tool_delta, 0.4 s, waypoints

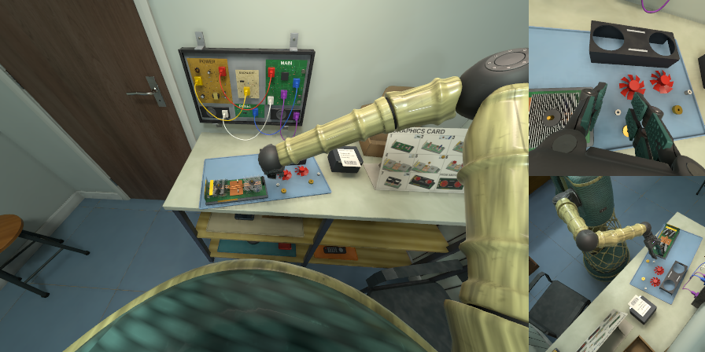R 47 573 554, 11 82 56, 98 -1 -18, 44. Camera 680, 0 74 67, 100 0 0

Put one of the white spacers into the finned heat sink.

R500507505523506470496
